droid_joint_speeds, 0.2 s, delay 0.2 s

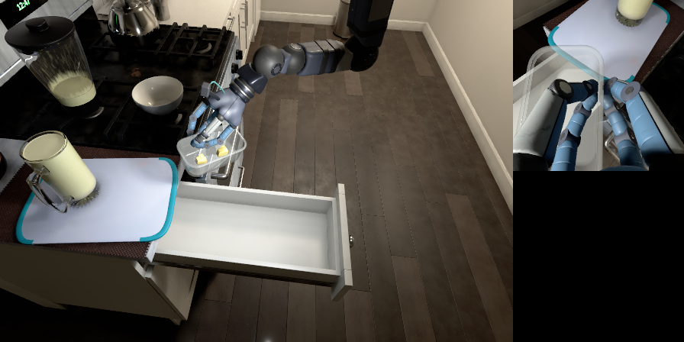R joints -31 -14 119 -17 -51 132, 314 269 266, 57 56 -59, 31 -82 -48, 2, tips 0 -9 146, 8 1 147, 0 8 147, -10 -1 145. Torso joints 638. Base. Camera 68 717 774, 13 -60 -79, -97 -22 2

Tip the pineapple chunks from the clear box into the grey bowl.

[0.33, 0.10, 0.11, 0.29, -0.14, -0.30, 1.00, 0.000, 0.000, 0.000, 0.000, 0.000, 0.000, 0.000, 0.000, 0.000, -0.005, 0.001, 0.002, 0.000, 0.000, 0.000, 0.00]
